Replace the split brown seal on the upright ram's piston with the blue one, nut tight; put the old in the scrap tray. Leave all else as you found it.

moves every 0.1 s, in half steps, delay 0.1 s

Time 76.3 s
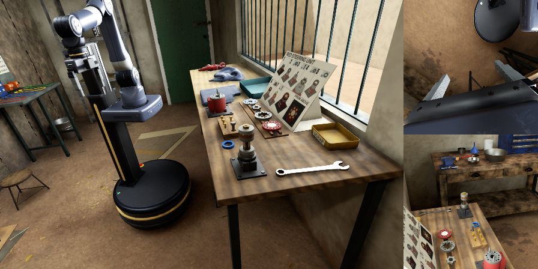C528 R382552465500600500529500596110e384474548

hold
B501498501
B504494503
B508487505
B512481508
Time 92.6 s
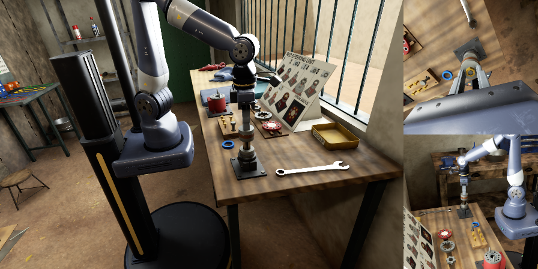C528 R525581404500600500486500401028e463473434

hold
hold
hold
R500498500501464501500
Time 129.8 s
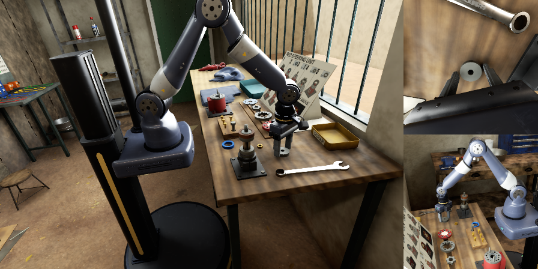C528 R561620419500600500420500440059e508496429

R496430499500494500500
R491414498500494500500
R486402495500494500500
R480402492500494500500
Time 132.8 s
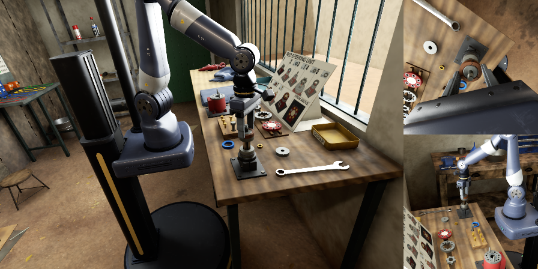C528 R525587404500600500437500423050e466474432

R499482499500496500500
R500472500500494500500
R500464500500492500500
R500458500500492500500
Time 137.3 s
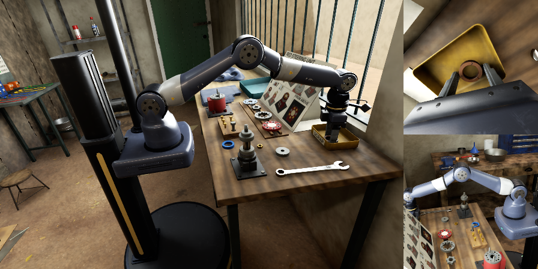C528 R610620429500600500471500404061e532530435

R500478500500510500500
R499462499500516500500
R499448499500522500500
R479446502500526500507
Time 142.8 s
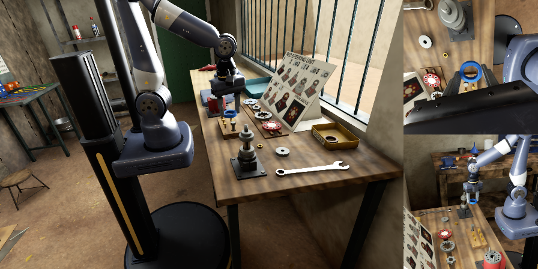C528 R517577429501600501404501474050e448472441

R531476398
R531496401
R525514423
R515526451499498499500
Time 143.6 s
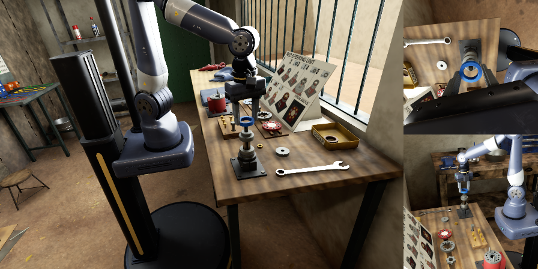C528 R525576404500600500404500472050e460473435

hold
R499508499
R500518500
R501526499
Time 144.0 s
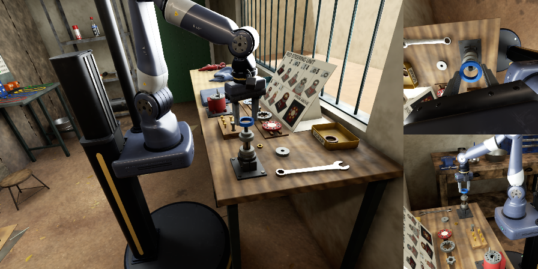C528 R525577404500600500404500472050e460473435

R501530499
R499526499
R497520500
R500518500
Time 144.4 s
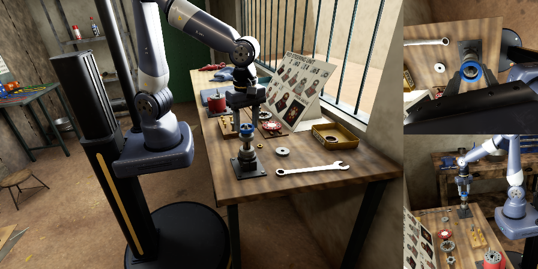C528 R525583404500600500404500472050e464474433

R500516500
R499516501
R500512500
R499506499
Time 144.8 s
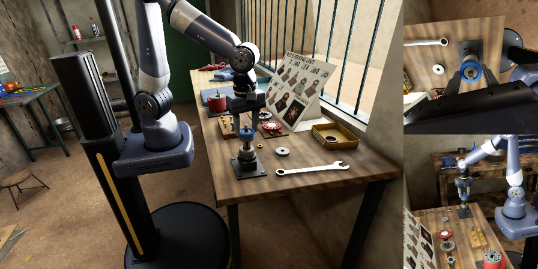C528 R525587404500600500404500472050e466474432

hold
hold
R499506499500500500511
hold
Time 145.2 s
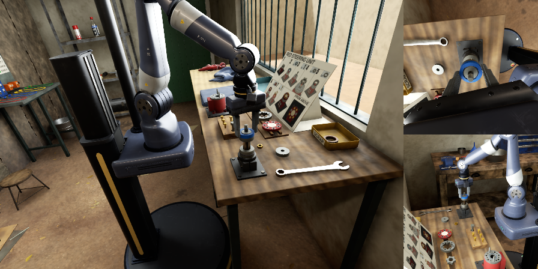C528 R525588404500600500404500472055e467474432

R500502500
hold
R500490500
R500478500
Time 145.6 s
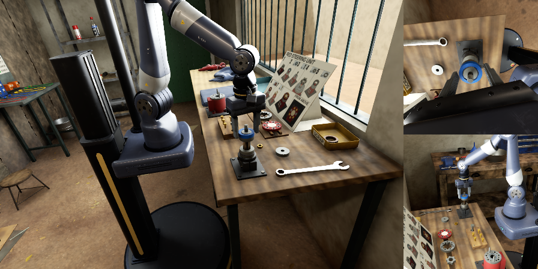C528 R525588404500600500404500472061e467475432

R500466500500498500500
R500454500
R512448505500498500507
R532450513
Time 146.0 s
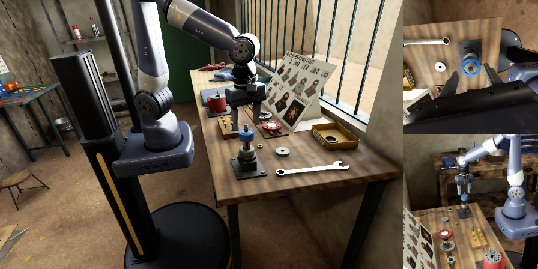C528 R525579404500600500404500471061e462473434

R556464522
R578486531501498501500
R588510535
R588526535500498500500
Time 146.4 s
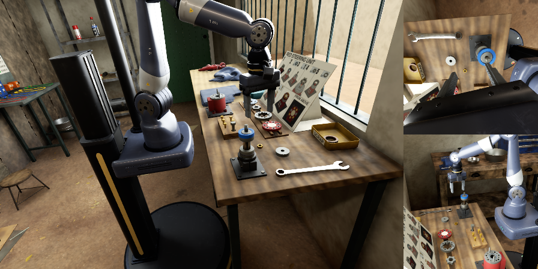C528 R539574410499600500405500470068e467474434

R579544532
R568562527501498499500
R553576522
R539588517500498497500
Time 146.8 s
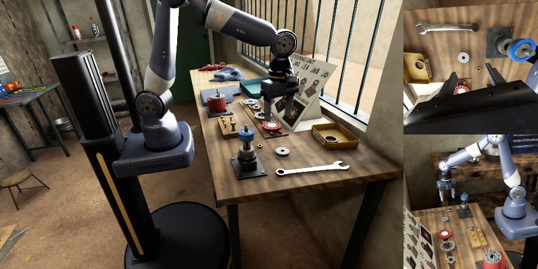C528 R555585416499600500405499469068e484480432

R526590510
R516594506501498499500
R507584504500498500500
R501562501
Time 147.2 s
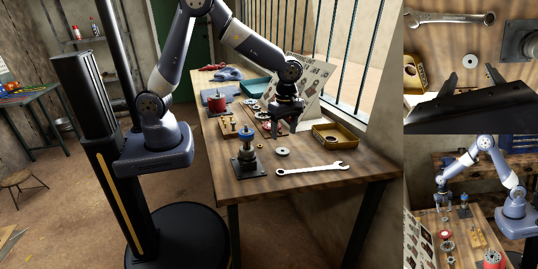C528 R561607419499600500406499467068e501490431

R500534500
R499514499
hold
hold
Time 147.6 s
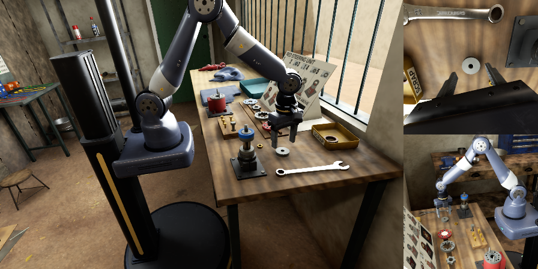C528 R561612419500600500406499467068e504492430

hold
R499512499
R499526499
R497534500
R497532500
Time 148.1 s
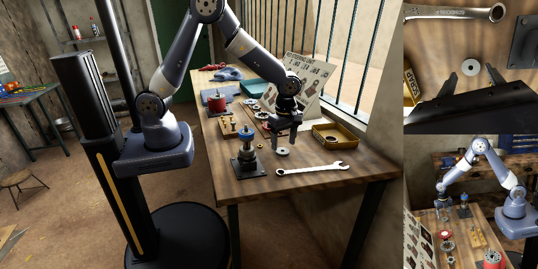C528 R561616419500600500406500467068e506495430

R497526500
R500516500
R499508499
hold
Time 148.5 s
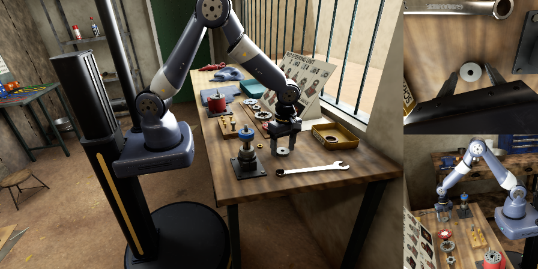C528 R561621419500600500406500467068e509497429

hold
R499498501500500500470
hold
hold
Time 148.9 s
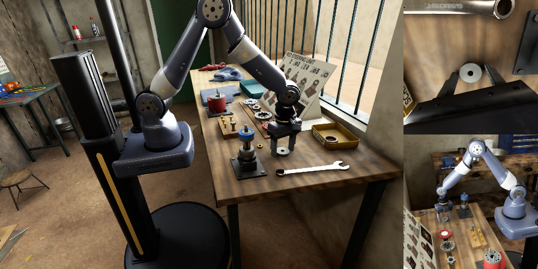C528 R561621419500600500406499467062e509497429

hold
hold
hold
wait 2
R499488499
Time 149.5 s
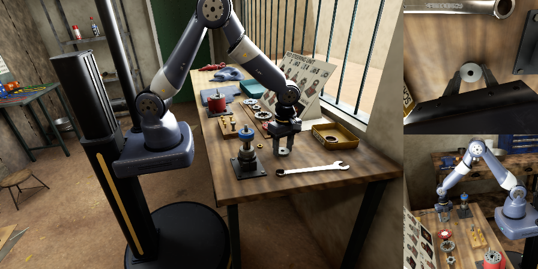C528 R561621419500600500406500467049e509497429

R499472499501498499500
R499452499
R496432499500498500500
R491412498
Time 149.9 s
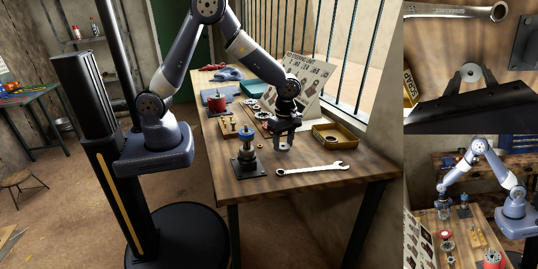C528 R561614419500600500406500466049e505494430

R487398496500498500500
R478392491
R468398487
R457404482500498500500
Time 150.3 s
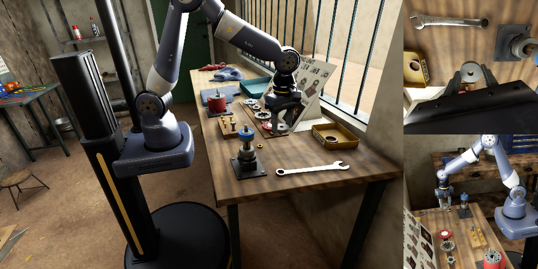C528 R557592417500600500406500465049e492484431

R442414477
R425430469
R412450465499498501500
R404474463
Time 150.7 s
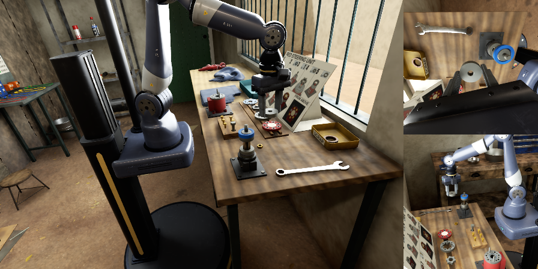C528 R544575412501600500407501464049e475476433

R405494461501498501500
R427512470501498501500
R457522482
R480518492
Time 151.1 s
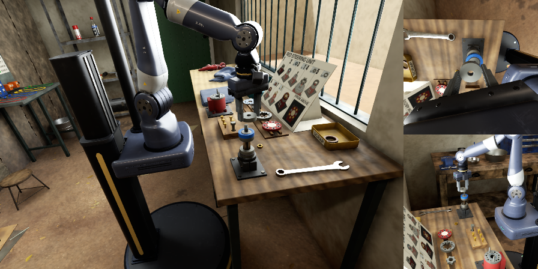C528 R525575404500600500407500463049e460473435

R494506497
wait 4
R500500500
hold
hold
hold
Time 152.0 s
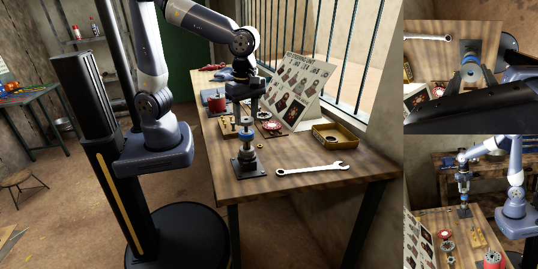C528 R525576404500600500407500463049e460473435

R500502500
R500506500
R499510499
R499512499
R500514500
